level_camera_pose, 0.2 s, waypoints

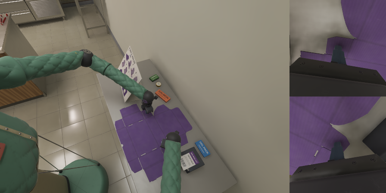R 179 995 266, 0 100 0, 94 0 -34, 0. L 39 994 563, 0 100 0, 42 0 -91, 0. Base. Camera 1814, 2 81 59, 100 -2 0
R545749316500600500594500466000 L510748391500600500542500409000 B500500500

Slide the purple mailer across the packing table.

R544751316 L509751391500600500542500409000
